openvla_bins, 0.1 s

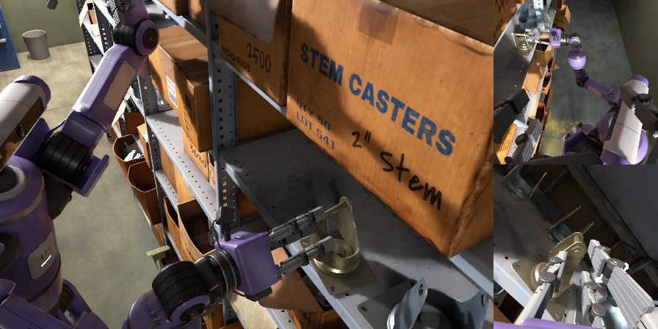R 113 114 749, 84 -29 45, 45 -8 -89, 28. L -292 -287 817, 31 93 -22, -73 9 -68, 128. Camera 643, 0 -80 -60

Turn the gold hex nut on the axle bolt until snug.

129 127 127 92 142 106 57 128 128 128 128 128 128 255
